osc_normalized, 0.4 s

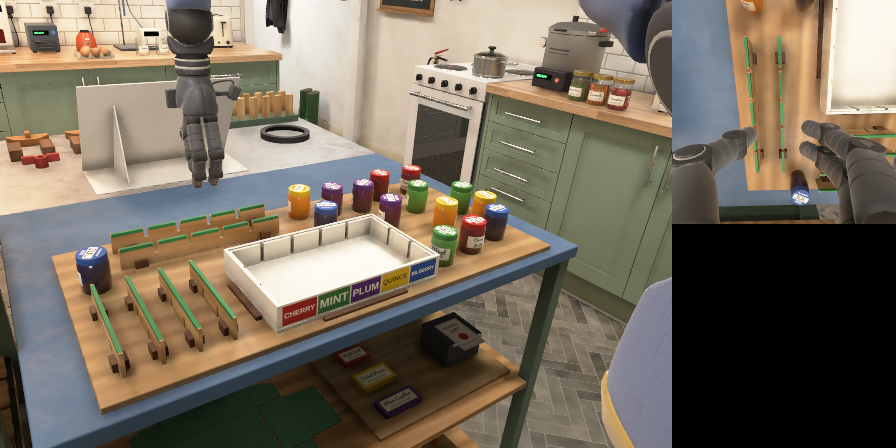R 637 -755 187, 0 0 -100, -45 89 0, 57, tips 0 -47 177, 15 32 178, -15 32 178. Base. Camera 424 172 525, -5 -90 -43, -100 3 5

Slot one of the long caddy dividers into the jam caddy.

[-0.003, -0.002, -0.511, -0.001, 0.004, 0.105, 0.57, 0.000, 0.086, 0.001, 0.000, -0.007, 0.000, 0.000, -0.010, 0.000, 0.000, 0.000, 0.000]
